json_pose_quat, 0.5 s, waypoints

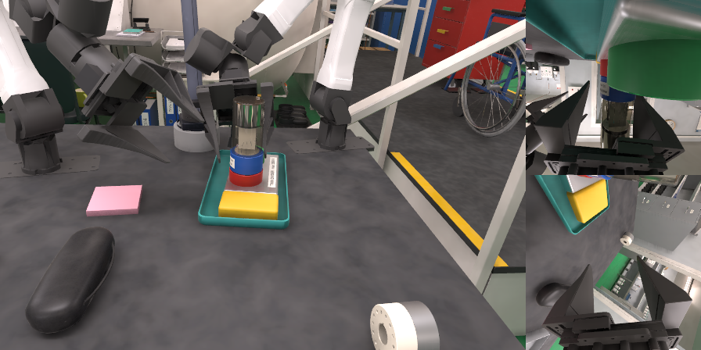R 294 -65 139, 63 57 -53, 8 63 77, 75. L 220 45 71, 92 -15 -37, 21 97 13, 75. Camera 803 -111 348, -84 28 -46, 29 96 5
{"right": {"position": [0.294, -0.065, 0.139], "rotation": [0.285, 0.175, 0.856, 0.393], "gripper": 0.075}, "left": {"position": [0.220, 0.045, 0.071], "rotation": [0.561, 0.124, 0.818, -0.008], "gripper": 0.075}}

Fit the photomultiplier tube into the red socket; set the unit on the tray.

{"right": {"rotation": [0.285, 0.174, 0.856, 0.394]}, "left": {"position": [0.199, 0.054, 0.106], "rotation": [0.556, 0.185, 0.808, -0.057]}}
